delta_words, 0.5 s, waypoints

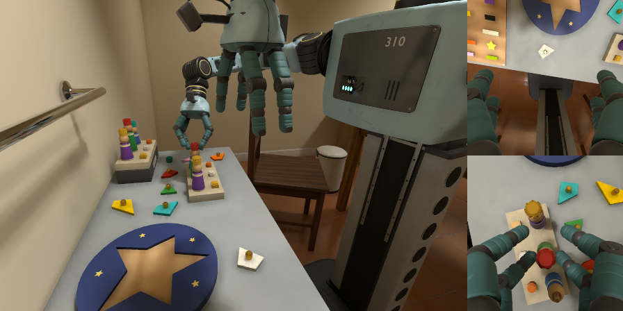R -110 230 622, -1 87 -50, -100 0 1, 34, tips 19 -25 131, 19 25 131, -19 19 133, -19 -18 133. L 22 71 327, 0 100 0, -39 0 92, 112, tips 19 66 131, 19 -66 131, -19 -66 131, -19 66 131. Base. Camera 368, 1 39 92, 100 -2 0

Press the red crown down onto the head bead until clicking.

R up 6t500500500i500500500m500496499r500504499 L right 0 tipaway 0 B500500500
